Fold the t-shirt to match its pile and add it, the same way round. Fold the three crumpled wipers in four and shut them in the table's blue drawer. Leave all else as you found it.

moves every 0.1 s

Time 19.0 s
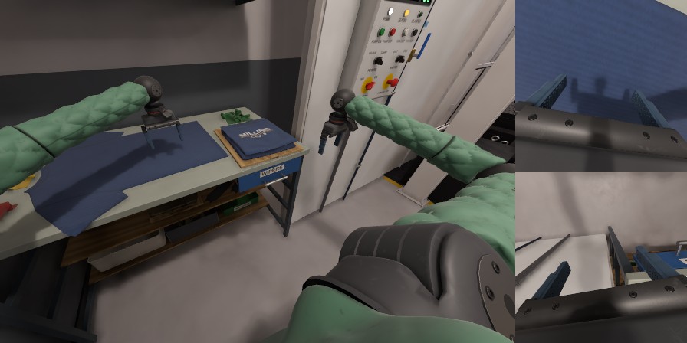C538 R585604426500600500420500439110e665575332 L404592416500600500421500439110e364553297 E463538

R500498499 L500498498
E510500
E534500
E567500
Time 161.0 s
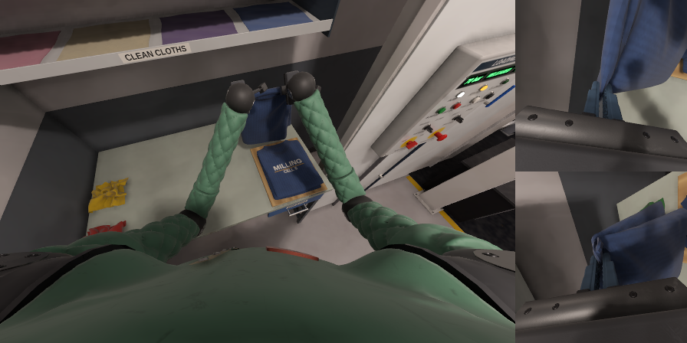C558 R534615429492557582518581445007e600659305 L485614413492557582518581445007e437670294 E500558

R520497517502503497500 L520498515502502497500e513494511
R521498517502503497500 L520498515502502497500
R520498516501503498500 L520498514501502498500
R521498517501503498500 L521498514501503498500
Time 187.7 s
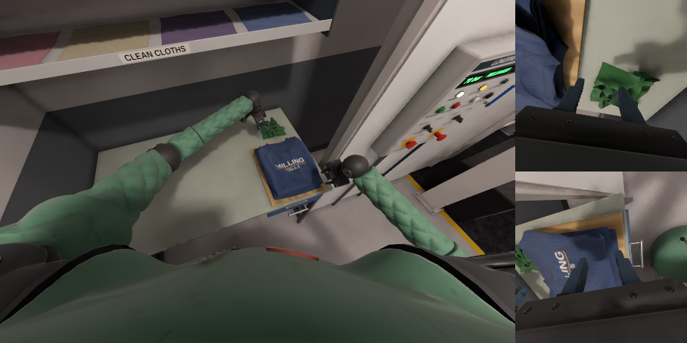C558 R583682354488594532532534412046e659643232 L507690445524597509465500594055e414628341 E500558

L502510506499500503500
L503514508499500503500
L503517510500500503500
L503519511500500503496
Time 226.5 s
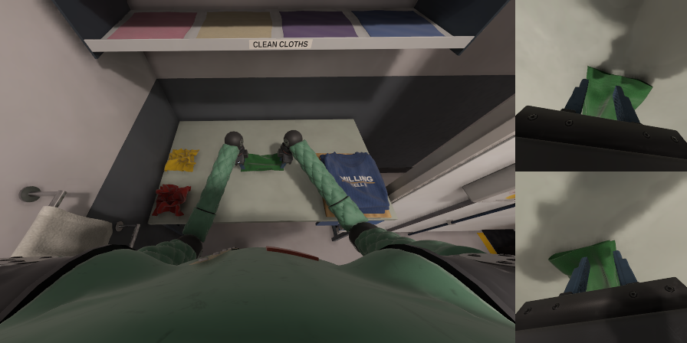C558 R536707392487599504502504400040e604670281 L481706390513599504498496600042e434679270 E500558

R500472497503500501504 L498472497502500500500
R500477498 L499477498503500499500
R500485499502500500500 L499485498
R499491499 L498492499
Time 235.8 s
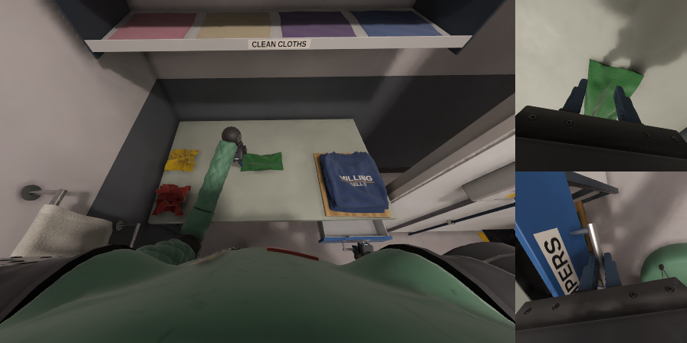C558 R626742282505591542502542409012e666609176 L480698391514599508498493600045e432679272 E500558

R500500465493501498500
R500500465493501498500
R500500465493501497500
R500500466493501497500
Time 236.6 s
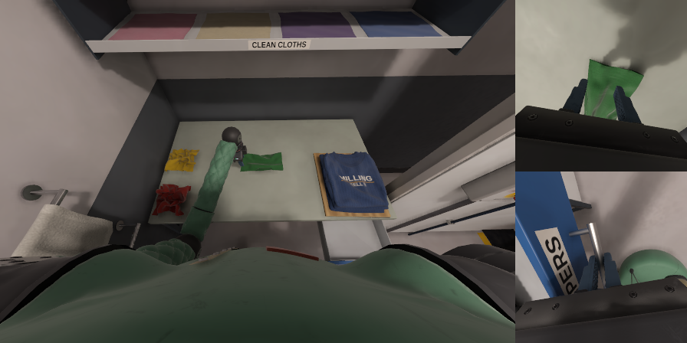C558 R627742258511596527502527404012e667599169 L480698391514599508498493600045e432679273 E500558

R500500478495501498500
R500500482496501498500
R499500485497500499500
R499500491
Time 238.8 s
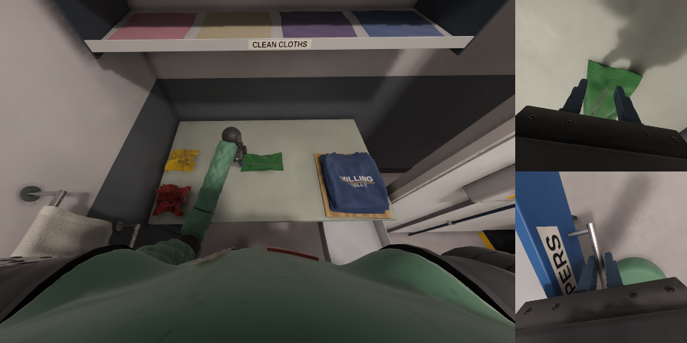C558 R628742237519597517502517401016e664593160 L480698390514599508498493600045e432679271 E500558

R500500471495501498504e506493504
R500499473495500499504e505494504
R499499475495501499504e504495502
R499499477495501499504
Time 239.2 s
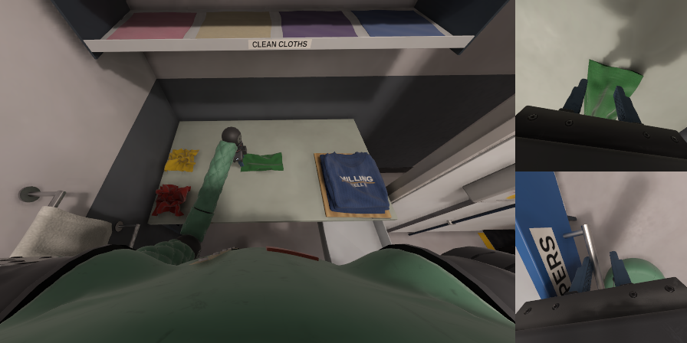C558 R628742235520597516502516401031e665593160 L480698389514599508498493600045e432679270 E500558

R499499478495501499504
R499499479496501499504
R500499479496501500504
R500498480496501500504
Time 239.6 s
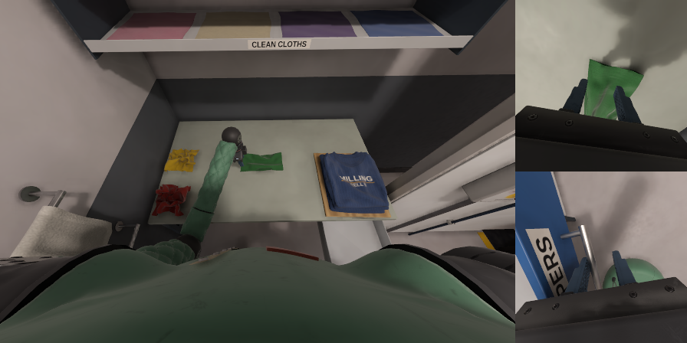C558 R628742235520597516502516401038e665593160 L480698390514599508498493600045e432679271 E500558

R500498481496500500504
R500498481497500499504
R499498482497501499504
R499498482497501500504
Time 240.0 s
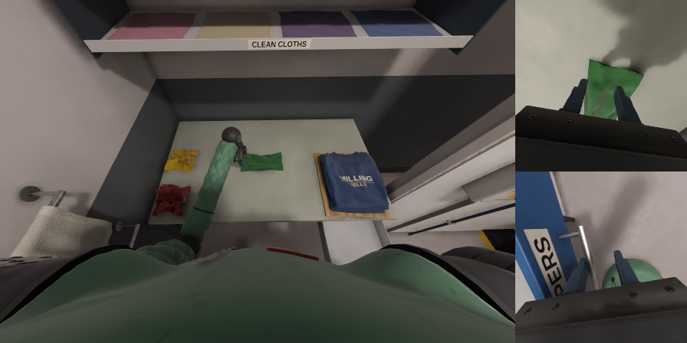C558 R628742234520597515502515401043e665593160 L480698390514599508498493600045e432679271 E500558

R499498483497501500504
R499498483497500500504
hold
R499498484497501499504
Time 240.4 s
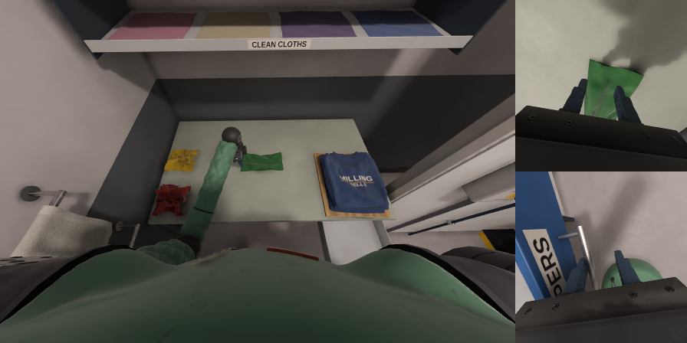C558 R628742234520597515502515401045e665592161 L480698390514599508498493600045e432679271 E500558

hold
R499498485497500500504
hold
R499498486498500500504
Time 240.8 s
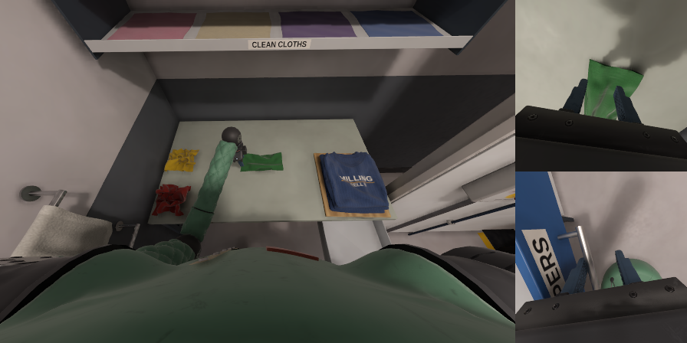C558 R628742234520597514502514401047e665592161 L480698390514599508498493600045e432679271 E500558

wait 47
R499498486
hold
hold
hold
hold
hold
hold
hold
hold
hold
hold
hold
hold
hold
hold
hold
hold
hold
hold
hold
hold
hold
hold
hold
hold
hold
hold
hold
hold
hold
R499498487
R499498492
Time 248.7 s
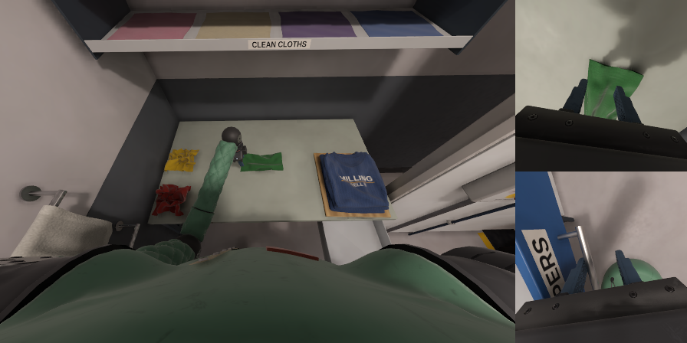C558 R628742234520597515502515401048e665592161 L480698390514599508498493600045e432679271 E500558

R499498497498500501490
R499498502499500501494
R499498505500500501500
R499499504
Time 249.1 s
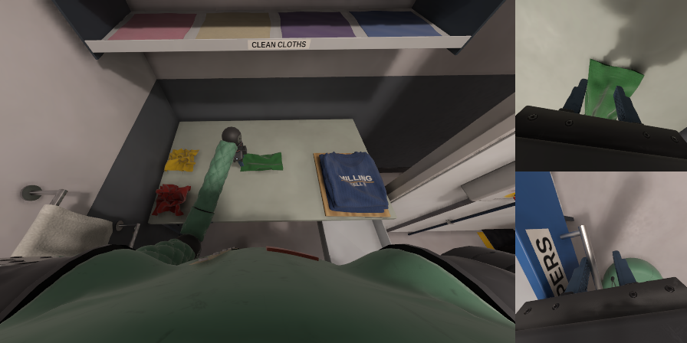C558 R628742236519597514502514401040e667593164 L480698391514599508498492600045e432679272 E500558

R499498504
R499492502
R499485500501500500500e514486513
R499482499e531478536
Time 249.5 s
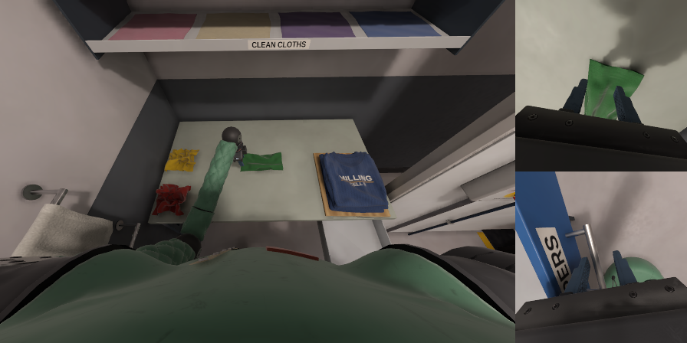C558 R628740238519597515502515401040e669590167 L480698391514599508498493600045e432679273 E500558

R499481499501500500500e540475554
R500481499501500500500e538475556
R499482498e531477550
R499482498501500500500e525480547
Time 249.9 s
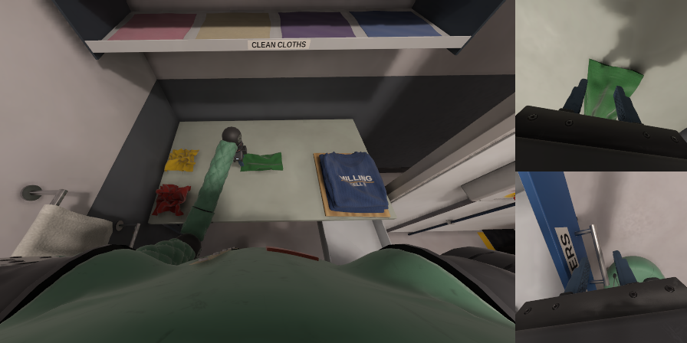C558 R627732237519597516502516401040e683581187 L479698391513599508498493600045e432679273 E500558

R499484498502500500500e519483539
R499491498
hold
hold
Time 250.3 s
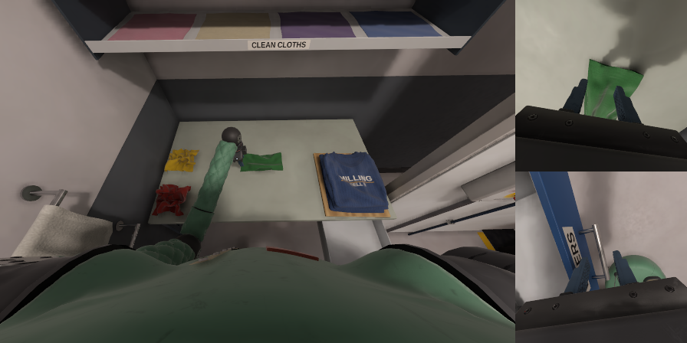C558 R627729237519597518502518402040e688577196 L479699391514599508498493600045e432679272 E500558

hold
hold
hold
R500499500
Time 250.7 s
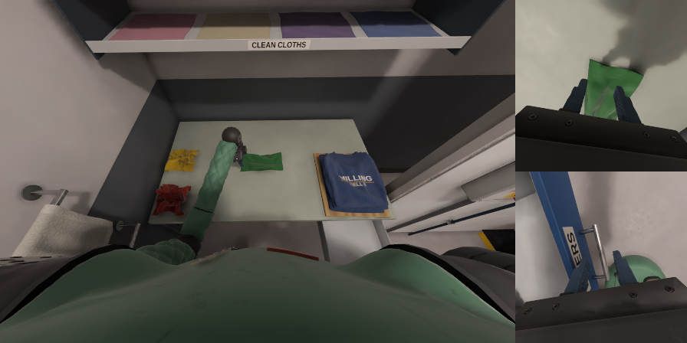C558 R627729237519597518502518402040e688577196 L479699391514599508498493600045e432679272 E500558

hold
hold
hold
R499494500500501501500e505495513
R499489501500502501500e510490525
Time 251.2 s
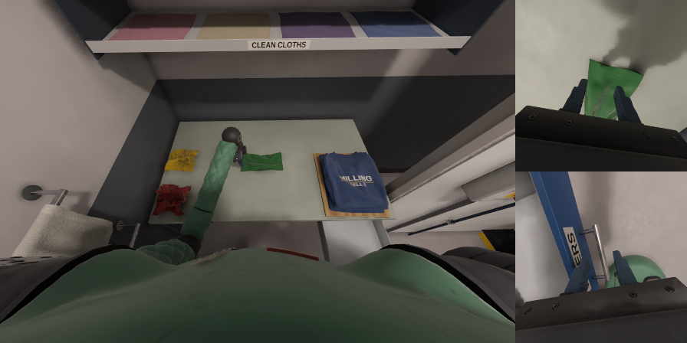C558 R628728237518597518501518402040e688576198 L479698391514599508498493600045e432679273 E500558

R498483502500503501500e514485537
R498479503500503501500e515481544
R497477504500503502500e513480546
R496479506500503502500e511482545
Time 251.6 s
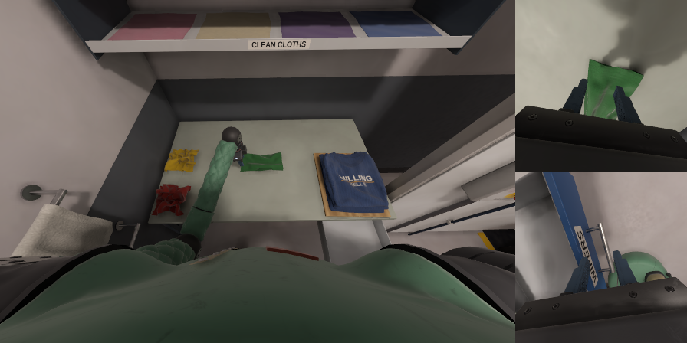C558 R627720239517597517497518402040e694569214 L479698391514599508498493600045e432679272 E500558

R494483507500504502500e508487538
R493486510500505502500e505491530
R489487514500506503500e503494523
R485488519500506503500e502498518
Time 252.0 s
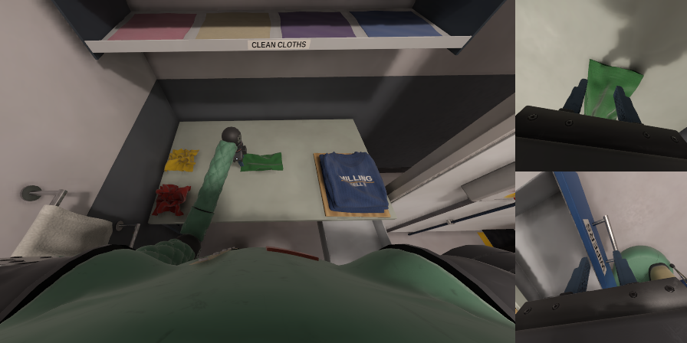C558 R625715242515598516491518402040e696565226 L479698390514599508498493600045e432679272 E500558

R481489524499506503500e502501513
R479489528500507503500e500506508
R476489531500507504500
R474490532500507504500
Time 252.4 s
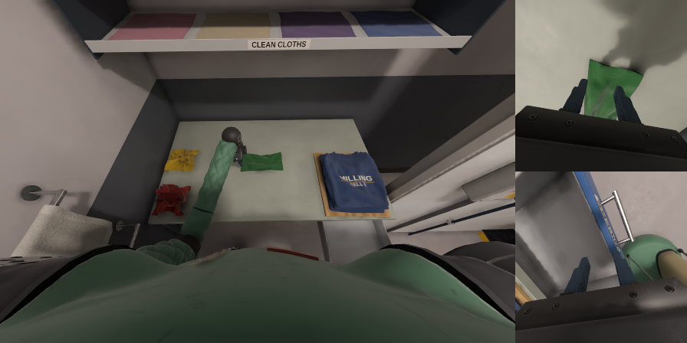C558 R616710254512598514479516403040e696567229 L479698390514599508498493600045e432679272 E500558

R472491534500507504500
R472492535501507503500
R472492537501507503500
R472491537500507503500
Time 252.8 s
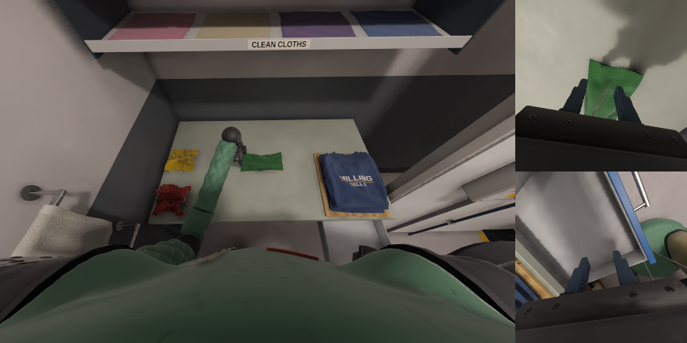C558 R606707267509599513470515406040e693579223 L479698390514599508498493600045e432679272 E500558

R474492537500507503500
R475493536501507503500
R476493535501508502500
R475493535500509502500
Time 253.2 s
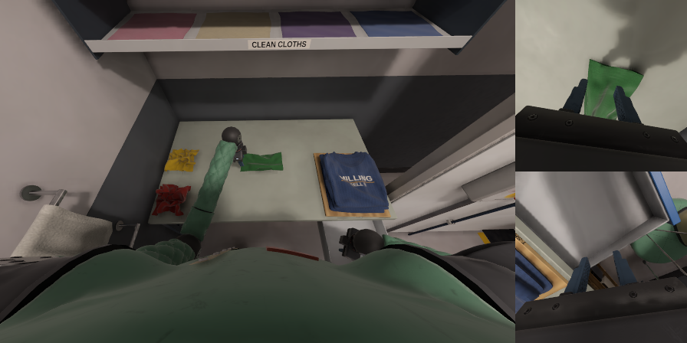C558 R595705283506599513460514409040e688596219 L479698390514599508498493600045e432679272 E500558

R475493537499510502500
R475494538499510502500
R474494540500510502500
R474494540500510502503
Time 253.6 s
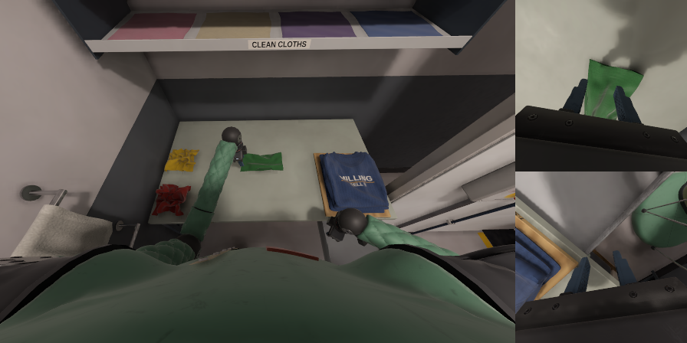C558 R584702301504599510445511417040e678617220 L480698390514599508498493600045e432679272 E500558

R474494541500510502500
R474494541499510502500
R475494541499510502500
R475495541500511502500
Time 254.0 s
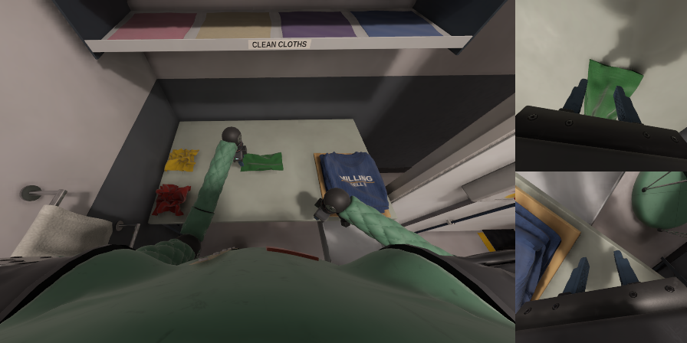C558 R573700318502600508433508426043e664637229 L480698390514599508498493600045e432679272 E500558

R476495541500511501500
R477496540500510501500
R478497539500510502500
R479498540500510502500
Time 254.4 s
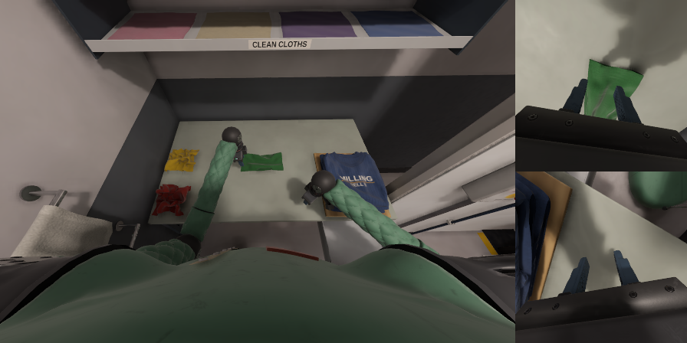C558 R564699335501600508423506437043e650652240 L480698390514599508498493600045e432679271 E500558

R481498539500511501500
R480499541500511501500
R480500543500511501500
R480501544500511500500
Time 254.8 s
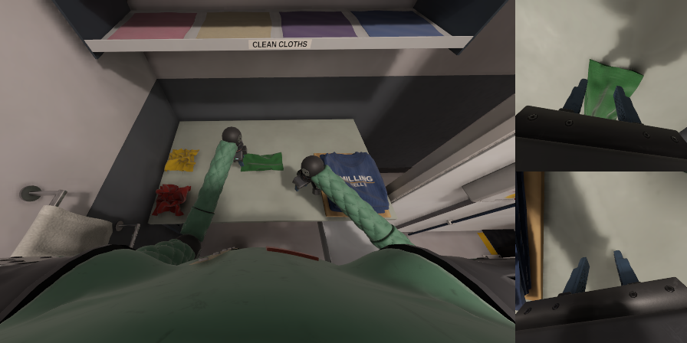C558 R556699353501600506414504450043e636661253 L480698390514599508498493600045e433679271 E500558

R479501546500512501500
R480502546500512501500
R481503546500512501500
R480503546500513500500
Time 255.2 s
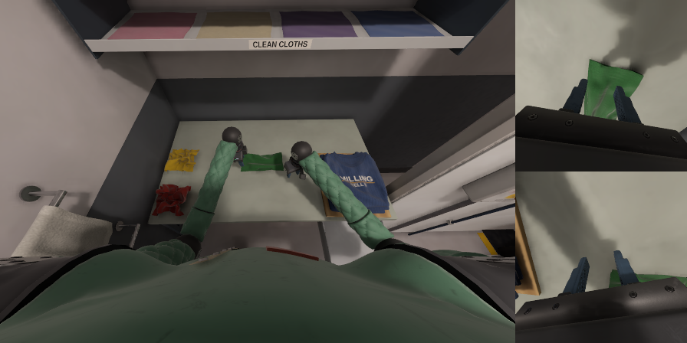C558 R548701372500600505406502465043e620667268 L480698390514599508498493600045e433679271 E500558

R482503543501512500500
R483503540501511501500
R485503537501511501500
R486502533500510501500
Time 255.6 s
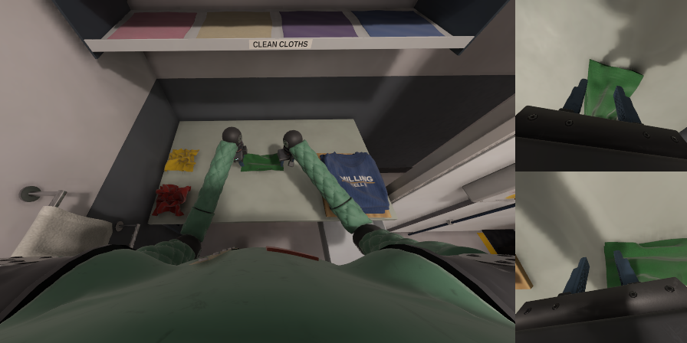C558 R541703390500600505402501482043e606669280 L481698389514599508498493600045e433679270 E500558

R489502528500509501500
R490501523501509500500
R493501516501508500500
R495500510501506500500
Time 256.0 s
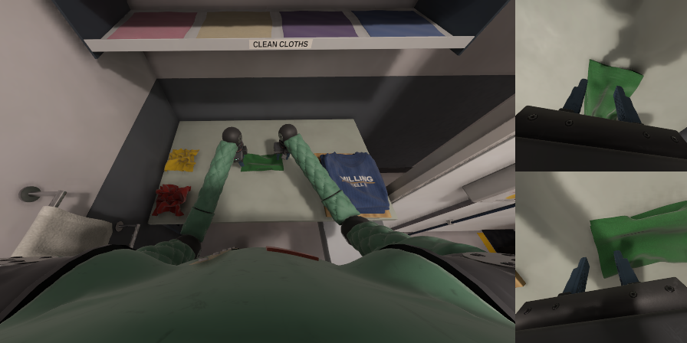C558 R537704400500600505400500495043e597669287 L481698389514599508498493600045e433679270 E500558

R498499504501504500500
R499498500
hold
hold
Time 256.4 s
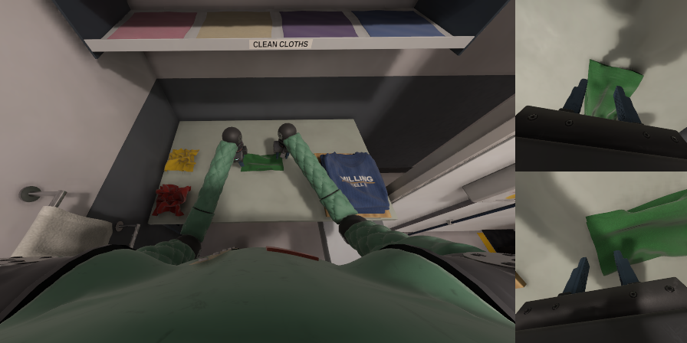C558 R537704401500600506400500498043e596669288 L481698389514599508498493600045e433679270 E500558

hold
hold
hold
R499498498
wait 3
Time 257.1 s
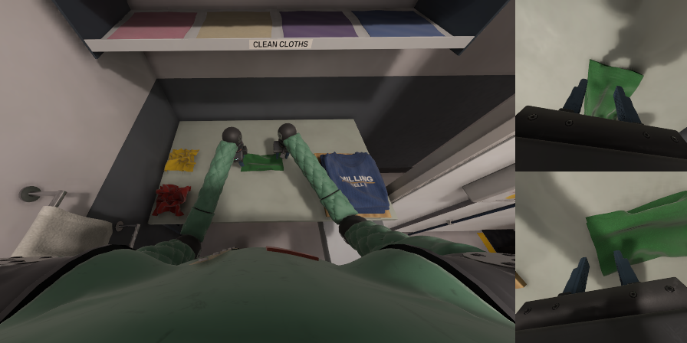C558 R536704401500600506400500498043e596669288 L481698389514599508498493600045e433679270 E500558

R499503500499500501500
R498507500499500502500
R498513500499500502500
R498516500500500502500
